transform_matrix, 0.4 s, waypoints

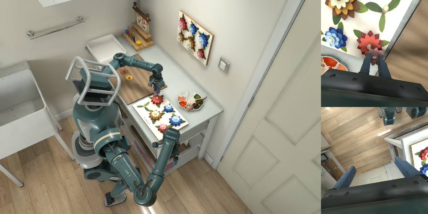R 331 -337 182, 0 1 -100, -1 100 1, 110. L 473 199 101, -1 0 -100, -35 94 0, 20. Base. Camera 35 -843 1335, 26 57 -78, 92 -39 2
right matrix: -1.000 -0.009 -0.003 0.331 -0.009 1.000 0.006 -0.337 0.003 0.006 -1.000 0.182; gripper: 0.110
left matrix: -0.935 -0.353 -0.012 0.473 -0.353 0.936 -0.001 0.199 0.011 0.003 -1.000 0.101; gripper: 0.020
base: 0.000 0.000 0.000

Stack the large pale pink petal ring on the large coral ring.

right matrix: -1.000 -0.009 -0.003 0.331 -0.009 1.000 0.006 -0.337 0.003 0.006 -1.000 0.183
left matrix: -0.900 -0.436 -0.010 0.467 -0.436 0.900 -0.002 0.174 0.010 0.003 -1.000 0.076; gripper: 0.016
